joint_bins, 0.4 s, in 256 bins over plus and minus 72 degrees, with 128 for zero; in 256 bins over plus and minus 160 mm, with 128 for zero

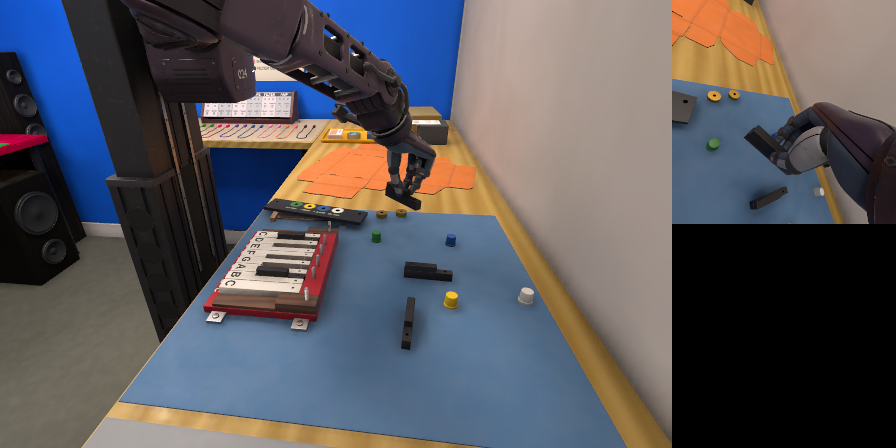R joints 98 62 -123 119 64 -31 25, 446 -165 138, 0 0 -100, 72 70 0, 7, tips 13 29 104, 20 49 105, 5 48 105, -9 35 48, -18 35 43. Torso joints 710. Base. Camera 409 -767 374, -13 88 -46, 99 13 -2

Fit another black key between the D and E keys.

121 154 132 146 164 120 51 0 128 128 128 128 128 128 128 128 128 128 129 127 128 128 128 131 128 128 128
